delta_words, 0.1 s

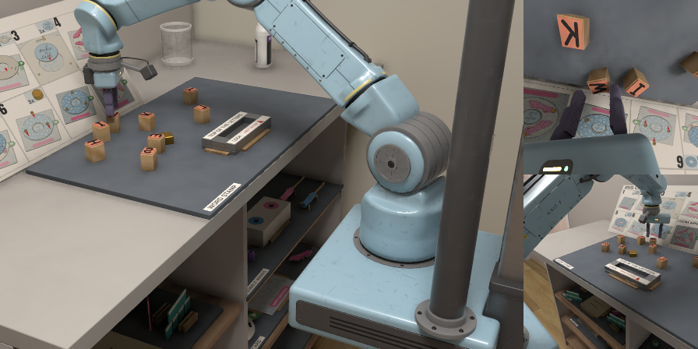R -313 509 1350, 0 100 0, 1 0 -100, 38. Camera 573, 0 44 90, 100 0 0

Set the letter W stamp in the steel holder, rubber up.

R down 18 away 1 tipaway 0
